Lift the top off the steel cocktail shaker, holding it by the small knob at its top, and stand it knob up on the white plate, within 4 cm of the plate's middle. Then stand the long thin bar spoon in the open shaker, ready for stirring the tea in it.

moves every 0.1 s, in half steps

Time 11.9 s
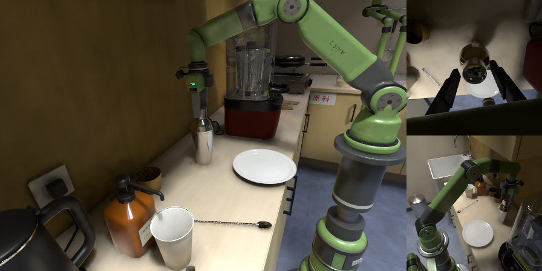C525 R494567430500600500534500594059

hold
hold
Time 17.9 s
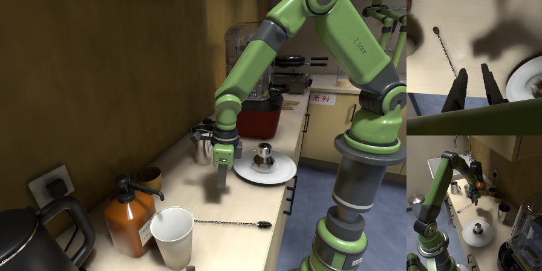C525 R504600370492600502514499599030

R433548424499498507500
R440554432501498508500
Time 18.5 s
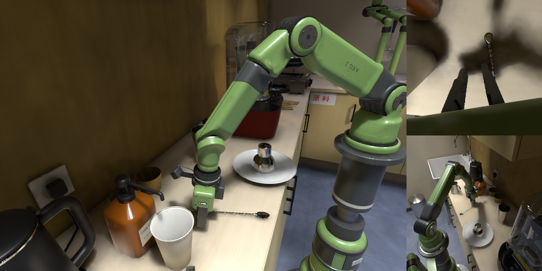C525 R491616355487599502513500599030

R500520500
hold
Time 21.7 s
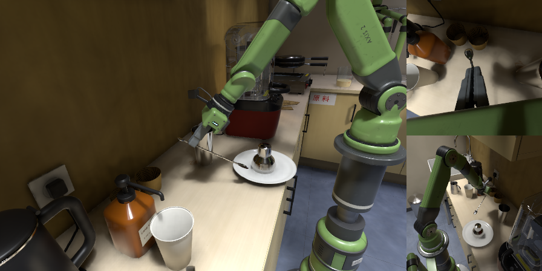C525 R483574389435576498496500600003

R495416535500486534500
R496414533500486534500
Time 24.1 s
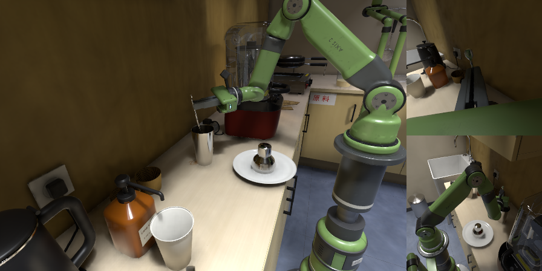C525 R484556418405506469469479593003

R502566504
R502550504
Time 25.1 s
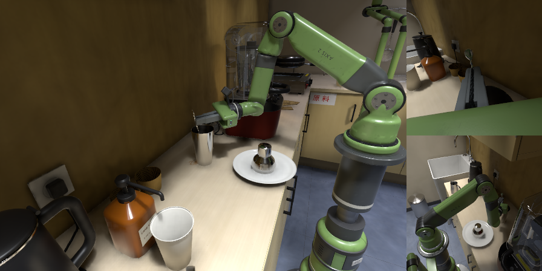C525 R484568419405506469469479593003

hold
hold
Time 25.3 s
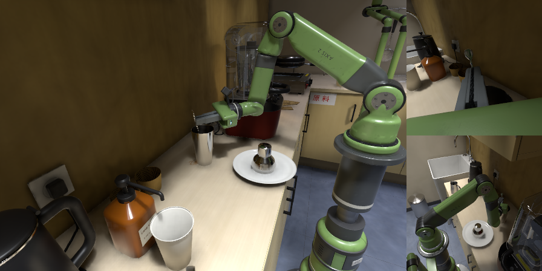C525 R484568419405507469468479593003

R500504503
hold
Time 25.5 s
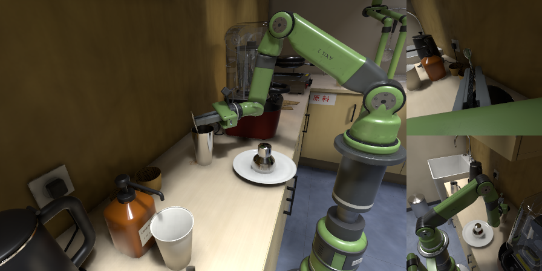C525 R484569419405507469468480593014

hold
hold
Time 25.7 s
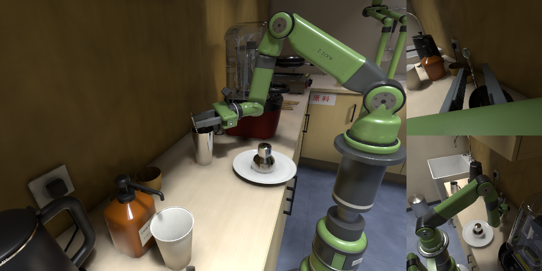C525 R484569419405507469468480593035

R509496502500500500510
R528490507
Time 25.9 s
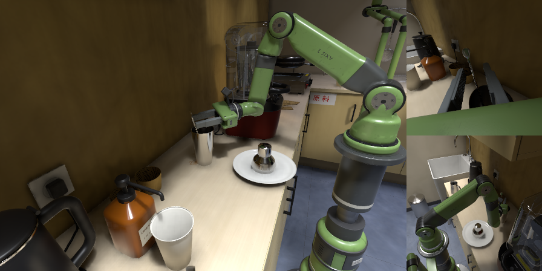C525 R485568419405507469468480593042

R553482515500500500540
R573474522500500500540
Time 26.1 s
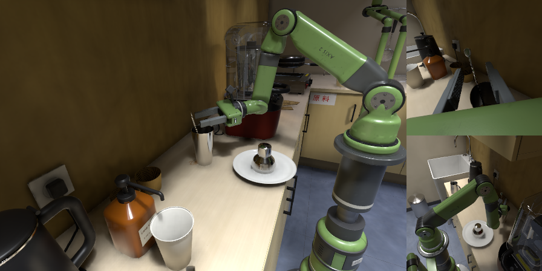C525 R490567421405507469469480593052

R583472528500500500540
R586470528500500500539
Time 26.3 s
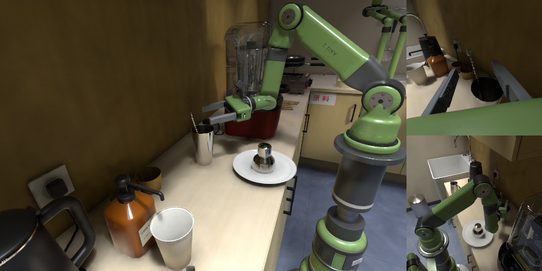C525 R499564424405507470469480593079

R571476520
R539486512
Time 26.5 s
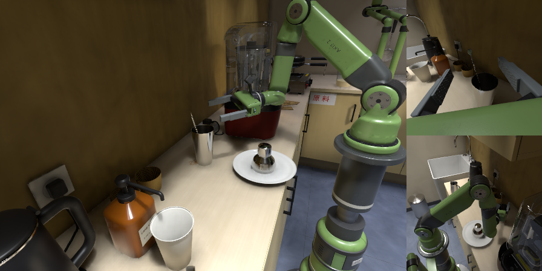C525 R507561426405507470469480593104

hold
hold
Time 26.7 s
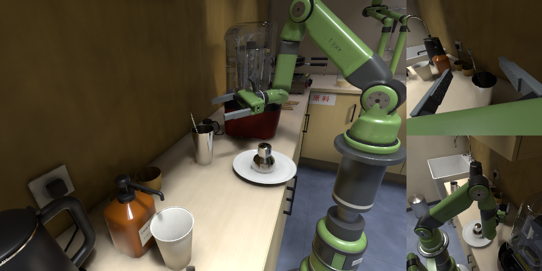C525 R508560427405507470469480593104

R498500499
hold
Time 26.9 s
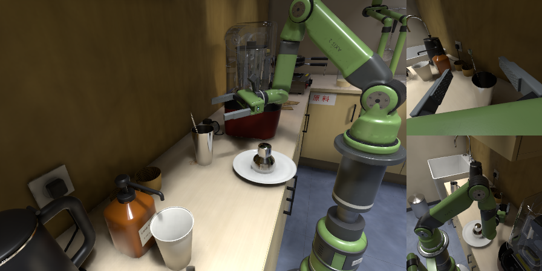C525 R508560427405507470469480593104

hold
hold
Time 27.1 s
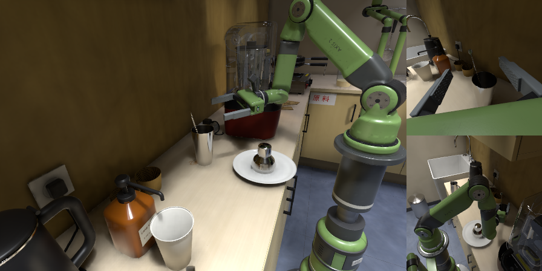C525 R508560427405507469469480593104

hold
hold
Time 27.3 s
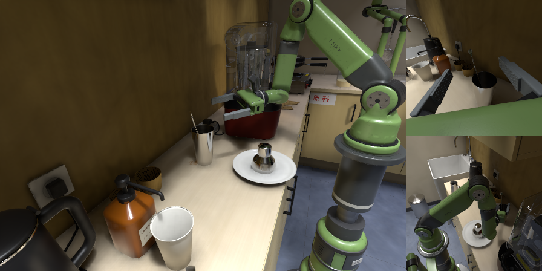C525 R508560427405507469469480593104

hold
hold
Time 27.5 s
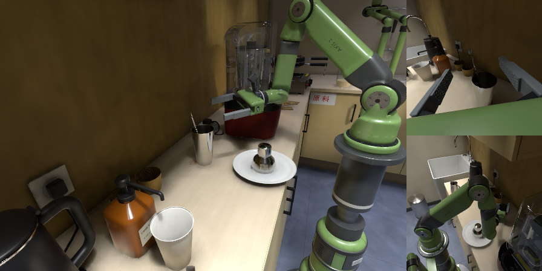C525 R508560427405507469469480593104

hold
hold
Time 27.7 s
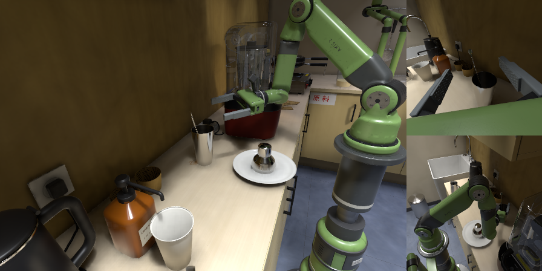C525 R508560427405507469469480593104

hold
hold
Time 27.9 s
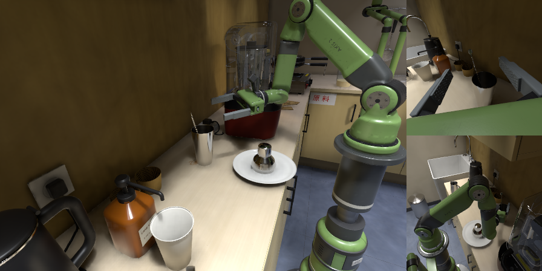C525 R508560427405507469469480593104

hold
hold
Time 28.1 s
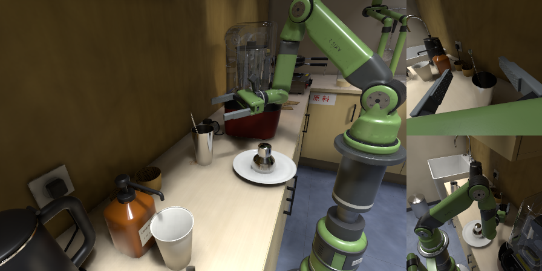C525 R508560427405507469469480593104

done
